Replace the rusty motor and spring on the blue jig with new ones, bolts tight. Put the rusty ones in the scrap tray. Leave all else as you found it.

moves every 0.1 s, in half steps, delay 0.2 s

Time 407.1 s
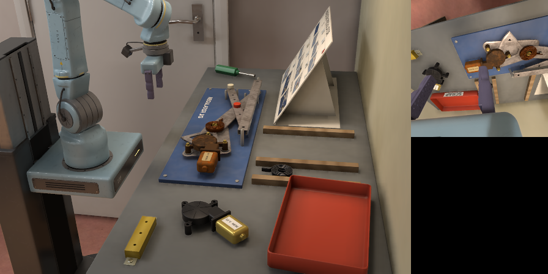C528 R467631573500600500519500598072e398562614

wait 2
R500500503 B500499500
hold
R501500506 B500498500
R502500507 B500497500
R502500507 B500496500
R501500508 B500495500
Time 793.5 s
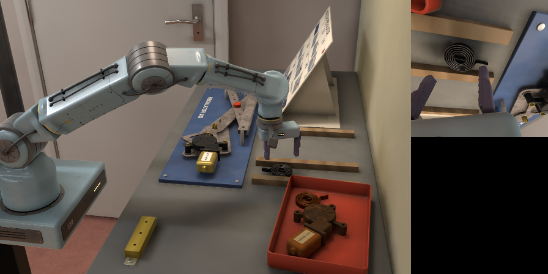C528 R540676549500600501402500481072e469597519

hold
R500512500500498500500
R500526500
R501542498500496500500
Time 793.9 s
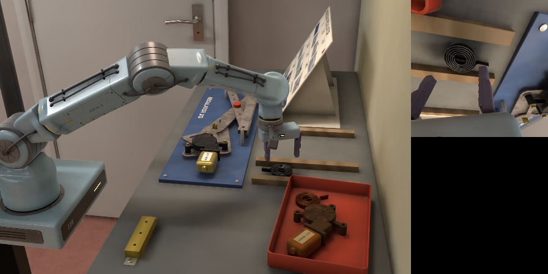C528 R540677549500600501402500481072e469598519

R501548498
R501544498
R500532500500500500493
R504516501
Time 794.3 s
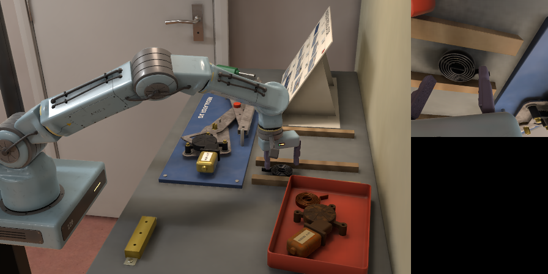C528 R540686549499600501402500479072e472603519

R509504502
hold
R502500501
hold
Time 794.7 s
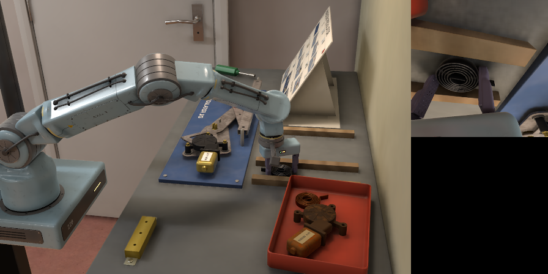C528 R541689549499600501402500479065e473605519

R500500500500500500460
R500500500500500500460
R500500500500500500460
R500500500500500500490
R500500500500500500490
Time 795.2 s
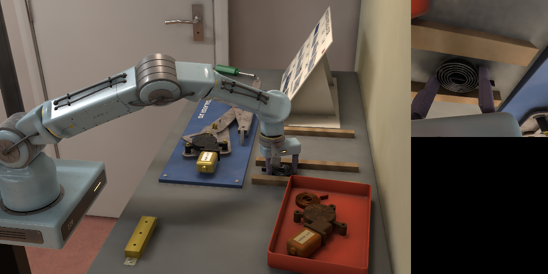C528 R541689549499600501402500479062e473605519

R500500500500500500490
hold
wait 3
R500478500
R499452502
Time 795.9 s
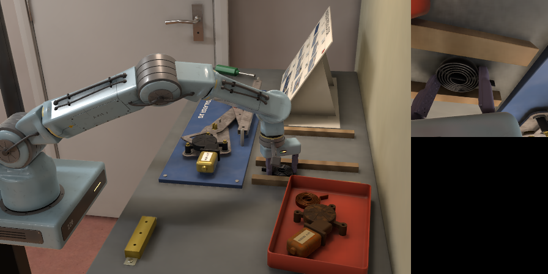C528 R541689549499600501402500479061e473605519

R492422514
R483406528500504500500e474450510
R472422549500530500500
R461456566500560500500
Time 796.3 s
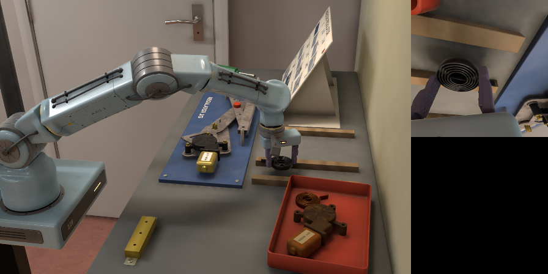C528 R541680550500600501402500479061e470600520

R451480586500576500500e472448572
R445494597499580502500e464448598
R441496601500580500500e462456600
R441498601500578500500
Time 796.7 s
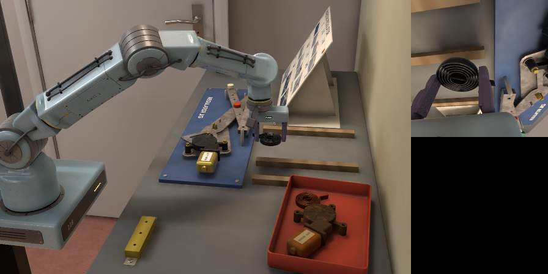C528 R531668567500600501403499524061e462586535

R440498600500578500500
R440500603500580500500
R441500601500580500500
R442500600500580500500
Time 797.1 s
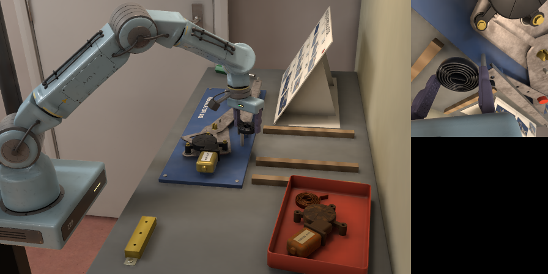C528 R519668586500600500429499570061e456581549

R448506589500574500500
R458514574500564500500
R472524549500538500500
R483530528
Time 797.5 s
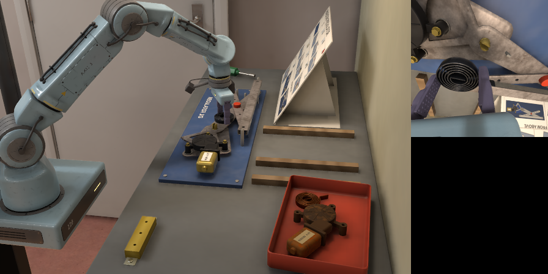C528 R506669610500600500486500599061e447579568

R494522511502502501500
hold
hold
hold
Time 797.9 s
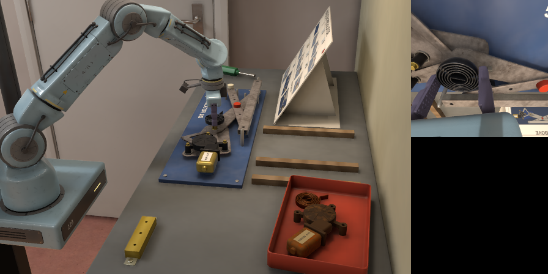C528 R503674615500600500497500600061e448581571

R500504500
R500508500
R500512500497500500500
R500512500
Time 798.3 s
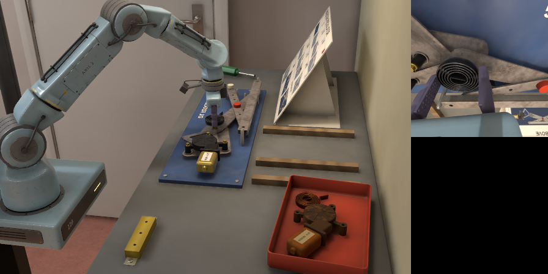C528 R503675615500600501497499600061e448581571

R499512502500500500500
R500512500
R498508499
hold
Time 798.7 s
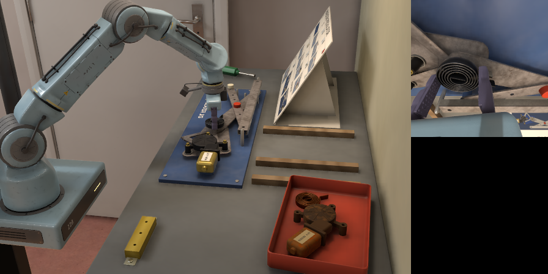C528 R503677615500600500497500600061e449583572

hold
R500510500
R500516500
R500520500
R498520499
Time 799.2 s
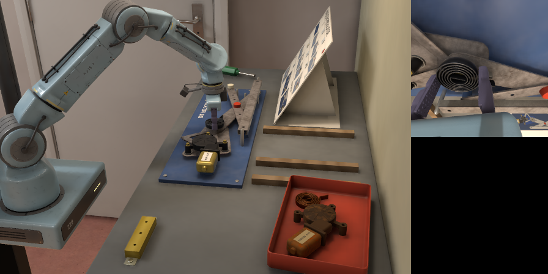C528 R503677615500600500497500600061e449583572

R498520499
R500518500
R500516500
hold
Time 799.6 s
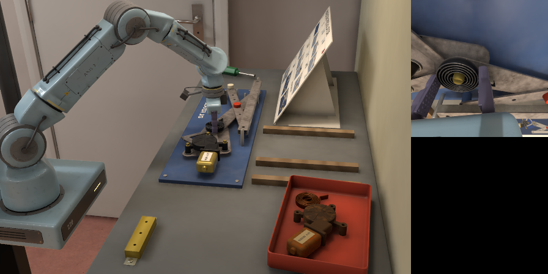C528 R503680615500600500497500600061e449584573

hold
R500510500
R500502500
R500498500
R500494500
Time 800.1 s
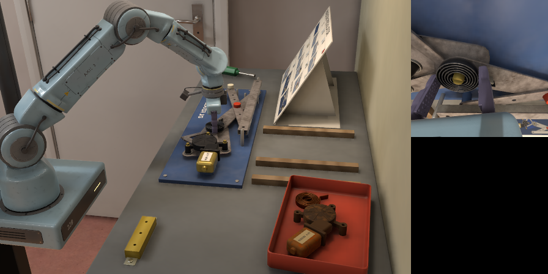C528 R503680615500600499497501600061e449584573

hold
hold
R500498500500500500510
hold
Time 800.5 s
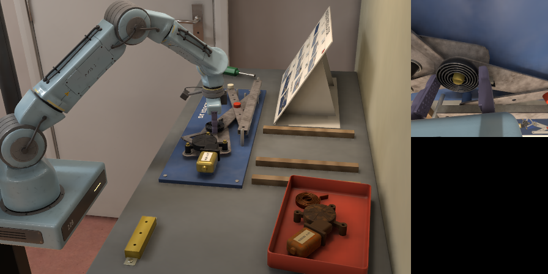C528 R503680615499600501497499600061e450584572

R499500502
R499502504
R499502504
hold
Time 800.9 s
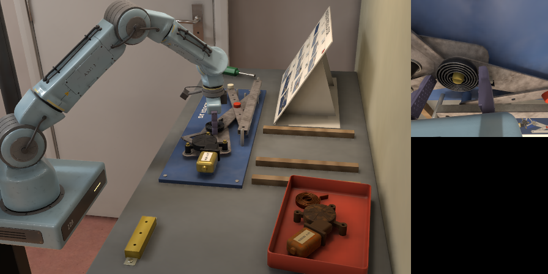C528 R503680616499600501497499600071e450584572

hold
R500484500
R499466502
R489438504
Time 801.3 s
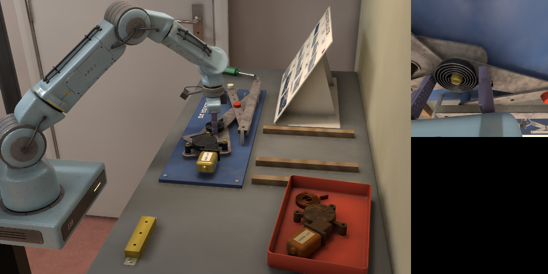C528 R502680616499600500497500600071e449584572

R477422507
R455424515
R440440519
R445458518
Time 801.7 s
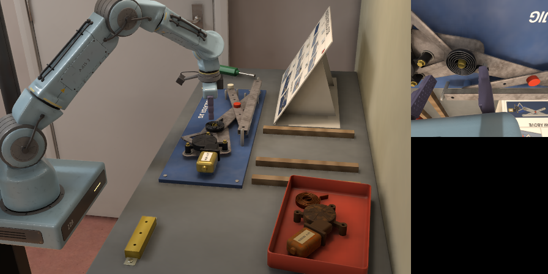C528 R499665617500600501497499600071e445578571

R463474512
R482490506
hold
hold
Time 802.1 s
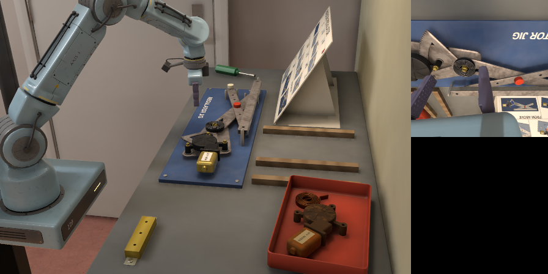C528 R489657621500600500497500600071e435570570

hold
hold
hold
hold
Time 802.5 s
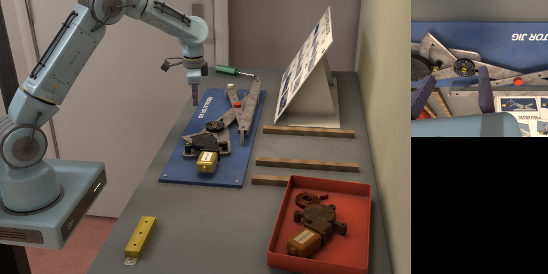C528 R489657621499600500497500600071e435570570

hold
hold
hold
hold
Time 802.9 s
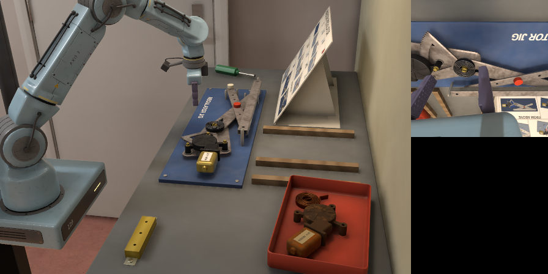C528 R489657621499600500497500600071e436570570

hold
hold
hold
hold
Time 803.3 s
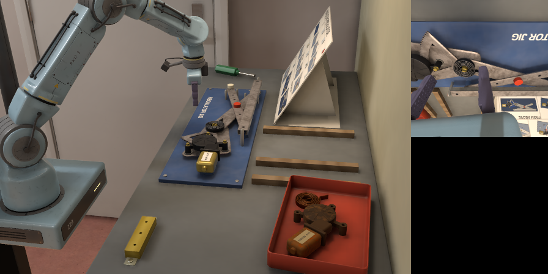C528 R489657621499600500497500600071e436570570

done
